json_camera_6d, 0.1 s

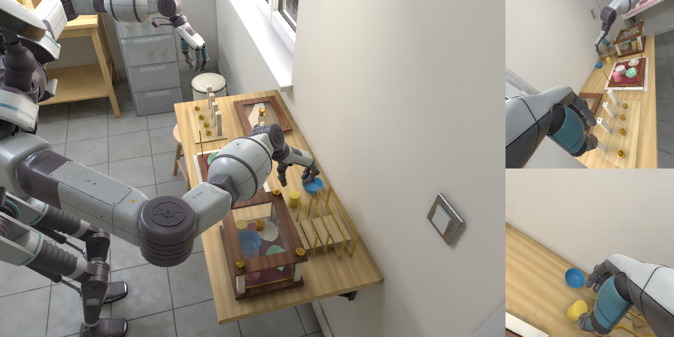R 144 39 1321, -1 72 69, 97 -16 18, 55, tips 21 20 153, 34 96 155, 9 96 154. L -245 -438 1644, -1 72 69, -86 -35 36, 17, tips 21 -39 154, 34 -76 155, 9 -76 155. Base. Camera 1067, 1 -72 -70
{"right": {"position": [0.144, 0.039, 1.321], "rotation": [-0.246, -0.675, 0.695, 0.969, -0.163, 0.185], "gripper": 0.055, "thumb": [0.021, 0.020, 0.153], "index": [0.034, 0.096, 0.155], "middle": [0.009, 0.096, 0.154]}, "left": {"position": [-0.245, -0.438, 1.644], "rotation": [-0.504, 0.592, -0.628, -0.864, -0.352, 0.361], "gripper": 0.017, "thumb": [0.021, -0.039, 0.154], "index": [0.034, -0.076, 0.155], "middle": [0.009, -0.076, 0.155]}, "base": [0.000, 0.000, 0.000]}

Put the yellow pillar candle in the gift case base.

{"right": {"position": [0.149, 0.064, 1.336], "rotation": [-0.263, -0.672, 0.692, 0.965, -0.175, 0.197], "gripper": 0.056, "thumb": [0.022, 0.021, 0.153], "index": [0.034, 0.096, 0.155], "middle": [0.010, 0.096, 0.154]}, "left": {"position": [-0.245, -0.437, 1.644], "rotation": [-0.504, 0.592, -0.629, -0.863, -0.353, 0.361], "gripper": 0.017, "thumb": [0.021, -0.039, 0.154], "index": [0.034, -0.075, 0.155], "middle": [0.009, -0.077, 0.155]}, "base": [0.000, 0.000, 0.000]}
